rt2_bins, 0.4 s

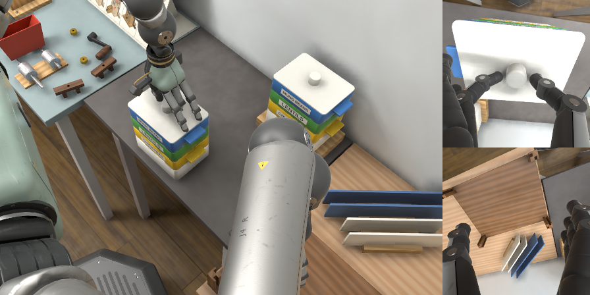R 448 -291 302, 0 0 -100, 0 100 0, 126, tips 0 -75 145, 23 74 147, 0 74 147, -23 74 147. L 427 158 211, 0 -1 -100, -31 95 -1, 36, tips 0 28 145, 23 -87 141, 0 -26 146, -23 -86 141. Base. Camera 217 -479 1028, 27 47 -84, 88 -47 2

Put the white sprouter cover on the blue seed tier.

0 128 128 128 128 128 128 0 128 128 128 128 128 128 128 128 128 128 128 128 126 127 147 128 128 128 164 128 131 128 128 122 123 128 125 128 128 119 122 128 128 128
